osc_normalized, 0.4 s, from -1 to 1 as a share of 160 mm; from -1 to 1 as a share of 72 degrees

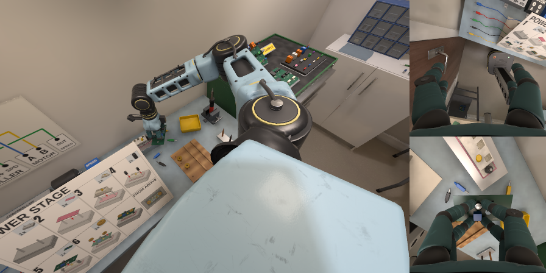R 470 -304 920, 3 -2 -100, 51 -86 3, 6, tips 19 -10 131, 19 13 131, -19 13 131, -19 -14 131. L 412 410 1269, 0 0 -100, 0 -100 0, 112, tips 19 66 131, 19 -66 131, -19 -66 131, -19 66 131. Base. Head -60 56. Camera 89 -61 1492, 28 -49 -83, -86 -50 0

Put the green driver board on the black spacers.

[0.184, 0.186, -0.004, 0.010, -0.030, -0.404, 1.00, 0.000, 0.000, 0.000, 0.000, 0.000, 0.000, 0.000, 0.000, 0.000, 0.000, 0.000, 0.000, 0.000, 0.002, 0.000, 0.000, 0.000, 0.000, -1.00, 0.000, 0.000, 0.000, 0.000, 0.000, 0.000, 0.000, 0.000, 0.000, 0.000, 0.000, 0.000, 0.000, 0.000, 0.000, 0.000, 0.000]
